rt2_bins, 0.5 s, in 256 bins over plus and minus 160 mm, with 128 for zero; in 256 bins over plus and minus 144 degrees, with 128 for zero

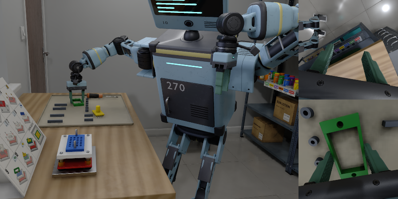R 107 -704 20, -1 0 -100, 82 -57 -1, 58. L 381 246 295, 1 0 -100, 100 -1 1, 56. Base. Camera 1273 501 491, -83 -49 -26, -52 85 5

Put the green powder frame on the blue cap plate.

0 149 149 168 128 128 128 134 128 128 128 128 128 128 126 128 128 128
